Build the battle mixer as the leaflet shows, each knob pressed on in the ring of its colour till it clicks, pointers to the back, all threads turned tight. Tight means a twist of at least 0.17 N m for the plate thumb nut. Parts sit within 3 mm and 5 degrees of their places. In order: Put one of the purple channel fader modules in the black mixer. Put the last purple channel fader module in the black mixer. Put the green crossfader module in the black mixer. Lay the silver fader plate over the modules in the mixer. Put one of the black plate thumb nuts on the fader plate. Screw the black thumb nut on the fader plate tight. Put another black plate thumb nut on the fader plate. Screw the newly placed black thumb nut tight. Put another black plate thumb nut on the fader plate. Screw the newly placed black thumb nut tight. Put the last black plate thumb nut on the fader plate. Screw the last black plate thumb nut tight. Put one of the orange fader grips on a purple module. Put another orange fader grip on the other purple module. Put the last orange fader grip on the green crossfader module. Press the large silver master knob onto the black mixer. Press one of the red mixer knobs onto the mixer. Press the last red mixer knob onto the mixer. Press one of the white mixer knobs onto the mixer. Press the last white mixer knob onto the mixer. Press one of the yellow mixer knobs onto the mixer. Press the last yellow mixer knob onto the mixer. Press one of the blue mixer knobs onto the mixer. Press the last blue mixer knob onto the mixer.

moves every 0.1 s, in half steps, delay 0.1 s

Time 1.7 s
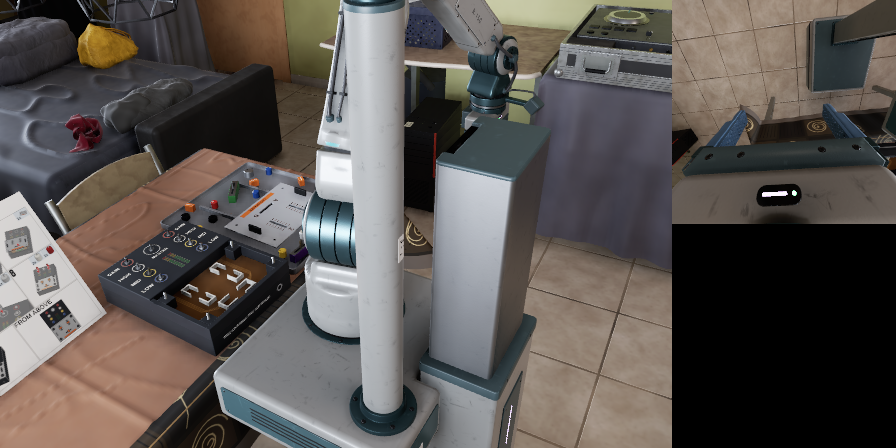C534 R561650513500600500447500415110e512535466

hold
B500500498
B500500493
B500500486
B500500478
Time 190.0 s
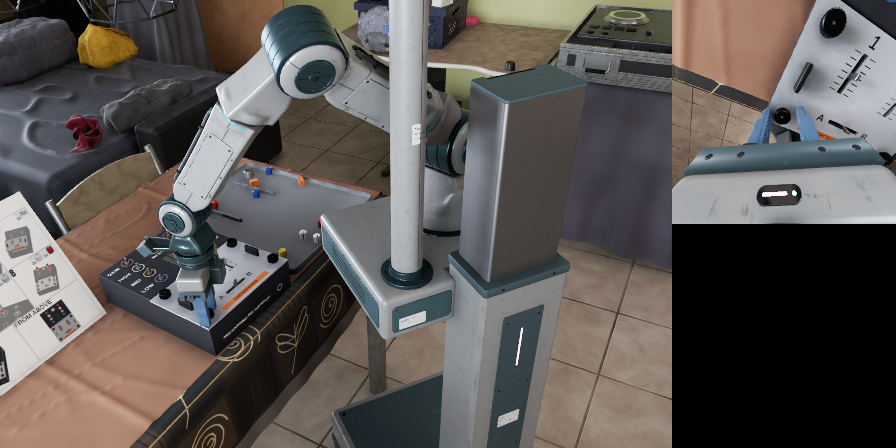C534 R427691460499600500497500600035e483564449

R501498502502386499500
R502498499500384500500
R500500500500386500500
R498500501500386500500
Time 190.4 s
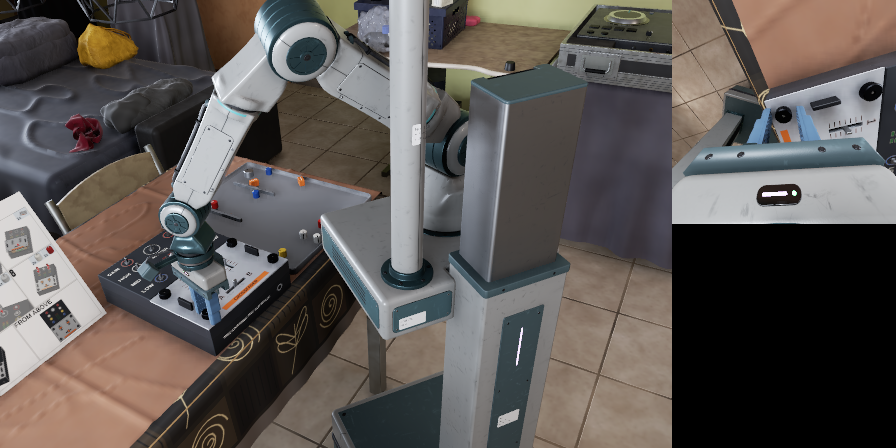C534 R427691460500600500422500563035e480561457

R500500500502384499500
R501498502501386502500
R500498500500386500500
R500500500502386499500
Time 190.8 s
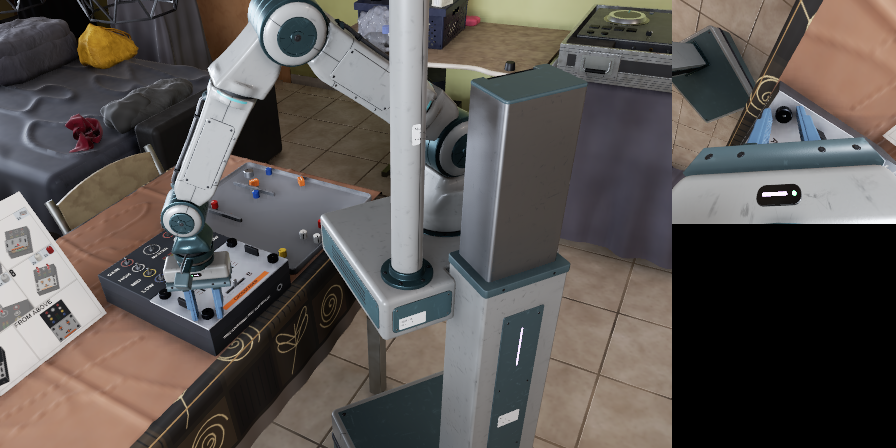C534 R427691460499600500402499480035e477559466

R500502500502386499500
R503500501500386500500
R501498502500386500500
R500500500502386499500
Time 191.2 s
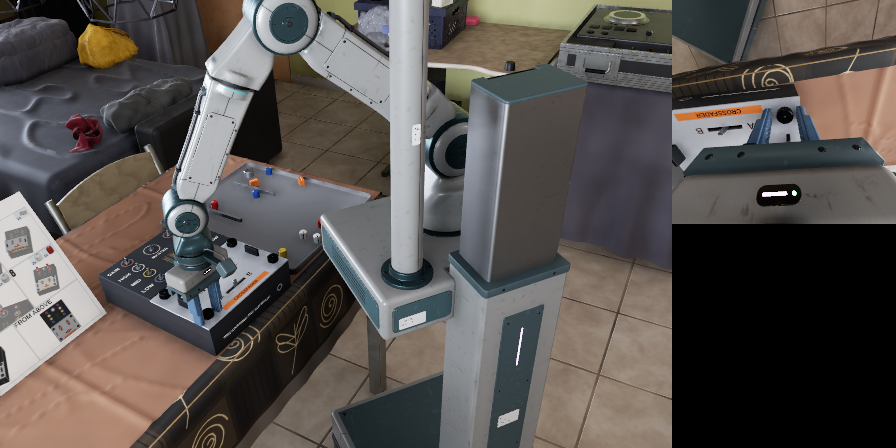C534 R427691460499600500452499412035e474558475

R500500500502384499500
R502500499500384500500
R503500501500386500500
R500500500502386499500
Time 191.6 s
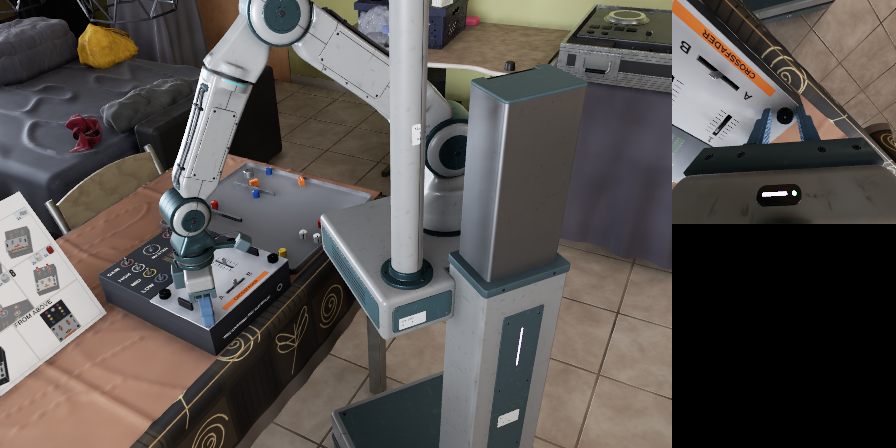C534 R427690460499600499538500407035e471559485

R500500500502386499500
R500500500502386499500
R503500501502386499500
R500500500500386500500
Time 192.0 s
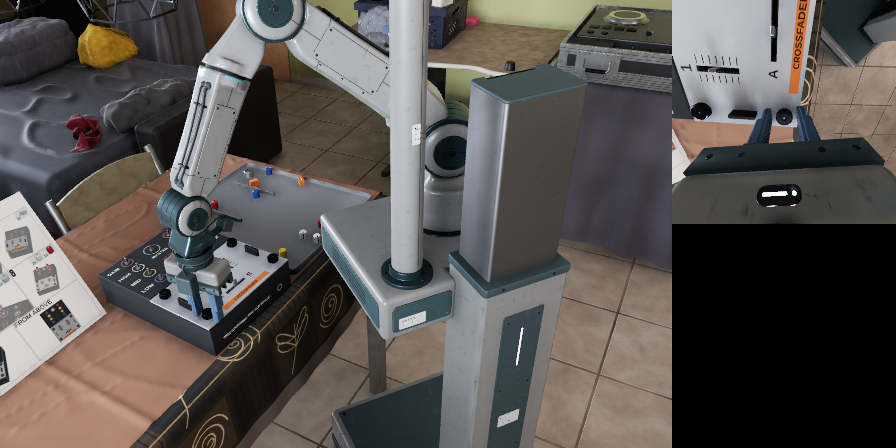C534 R427690460500600500595501469035e468561494

R500500500500386500500
R500500500502386499500
R500500500502384499500
R500500500499384498500
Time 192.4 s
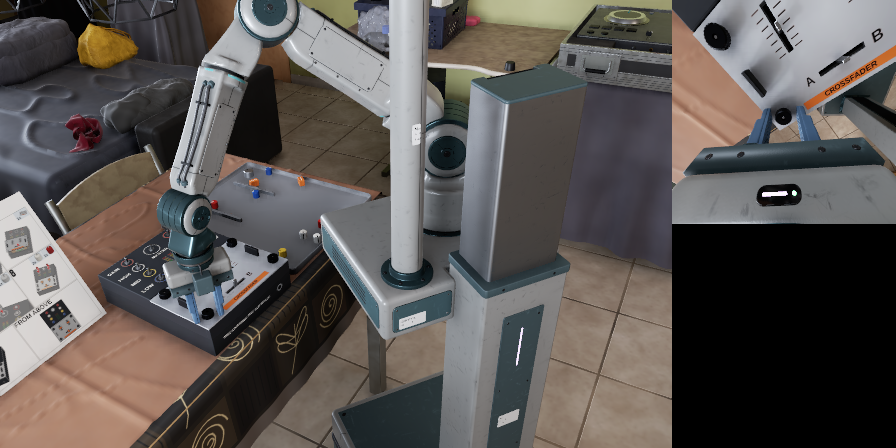C534 R427690459499600500585500553035e465565503

R501500502499386498500
R501500502500386500500
R502500499500386500500
R502500499500386500500
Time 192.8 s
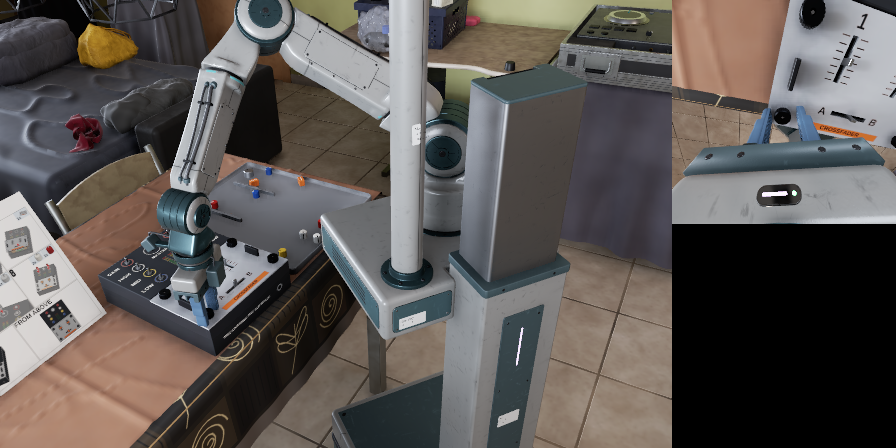C534 R427690460499600500514500599035e463570513

R500502500502384499500
R500500500502410499500e490530531
R500500500500458500500
hold
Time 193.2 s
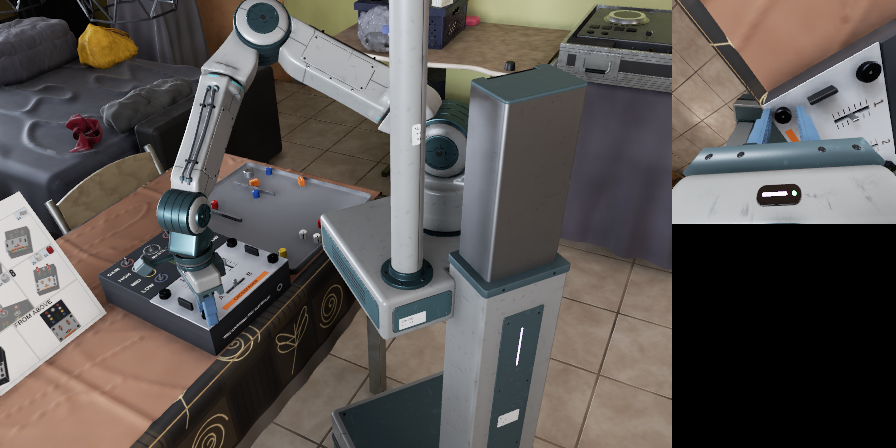C534 R427690460499600500444500583035e460577521

hold
hold
R500500500500500500465
hold
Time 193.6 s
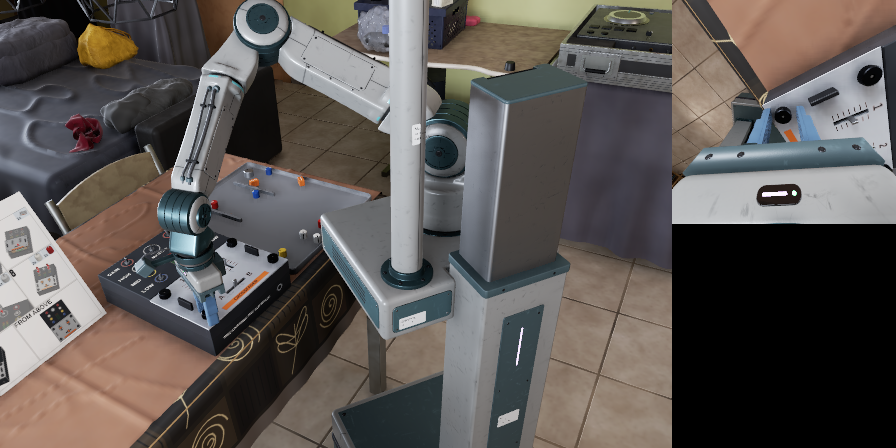C534 R427690460499600500444500583035e460577521

hold
hold
R501500502500526500500
R501500502500572500500
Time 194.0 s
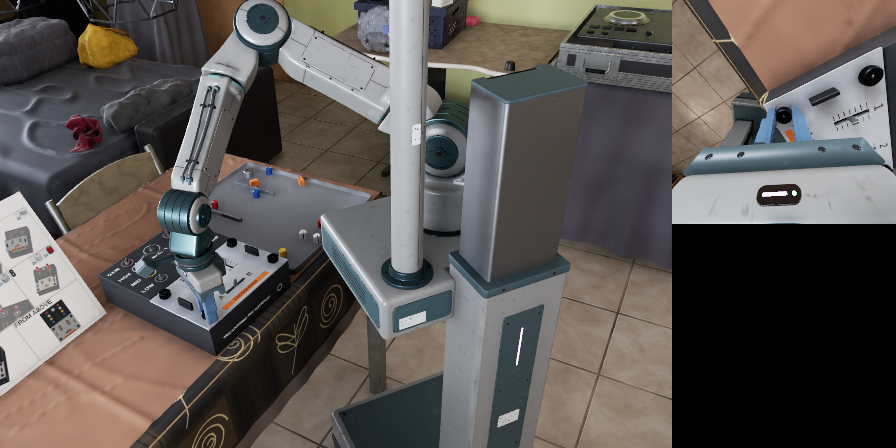C534 R427690459500600500445500584022e460577521

R501500502500606500500
R499500503500616500500
R499500503501616502500
R499498503501616502500
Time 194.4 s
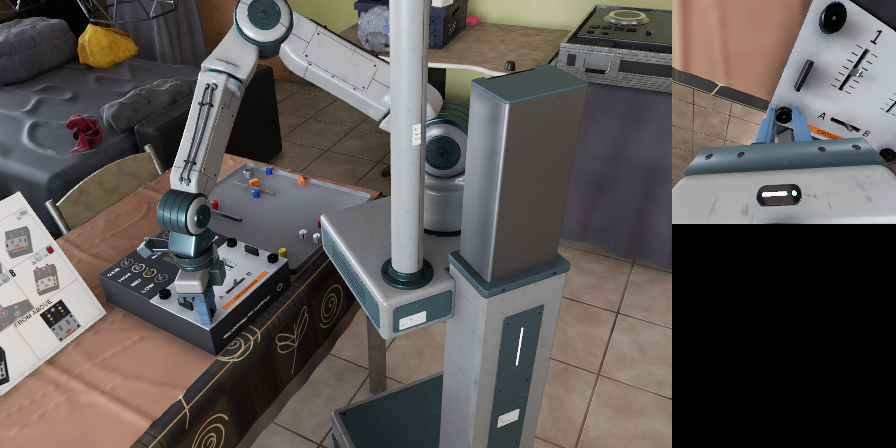C534 R427690459500600500519500598021e462572516

R499498503501618502500
R500498504501618502500
R500498504500616500500
R500498504500616500500
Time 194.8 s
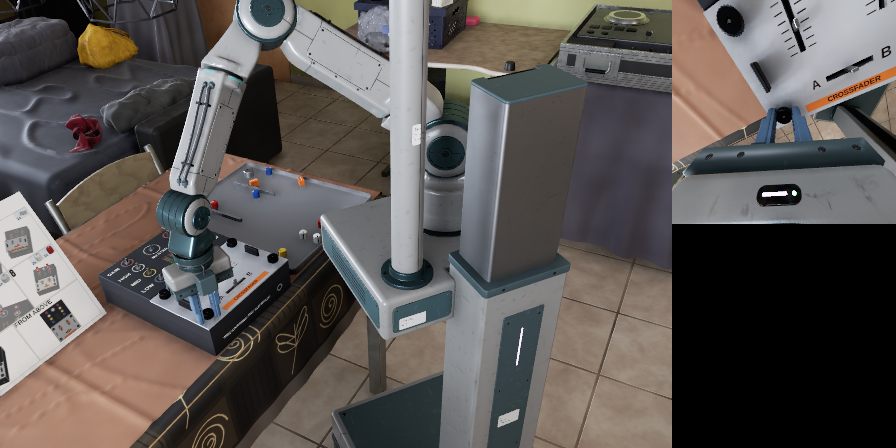C534 R427690459500600499592500539021e465566505

R500498504501616502500
R500498504501616502500
R502498505500618500500
R502498505500618500500
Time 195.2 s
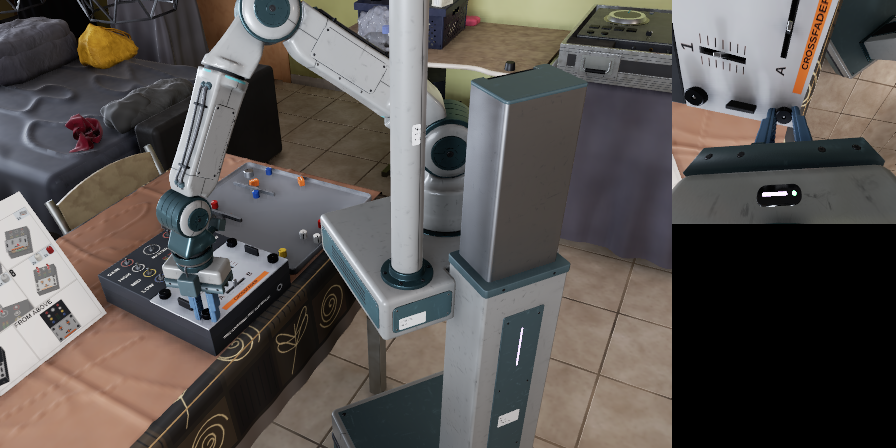C534 R427691459500600499594500465021e467562498

R502498505500616500500
R502498505500616500500
R502498505500616500500
R502498504500616500500
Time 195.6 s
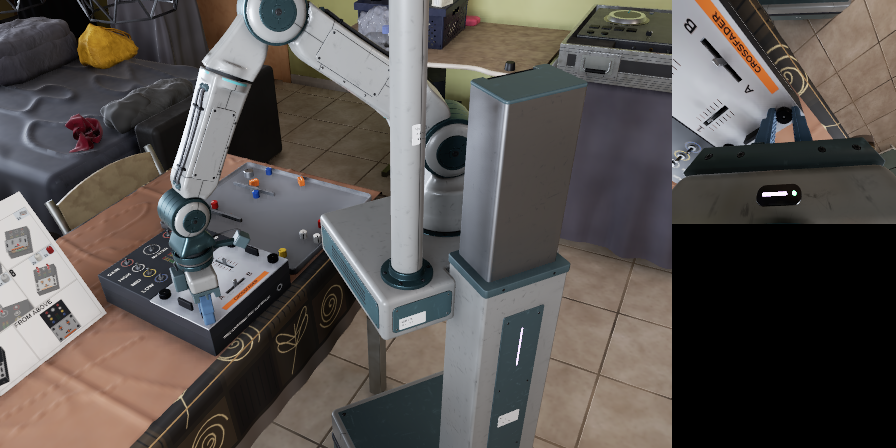C534 R427691459499600499533500406021e470560488

R503498503500618500500
R503498503500618500500
R503498503499616498500
R503498503497616499500
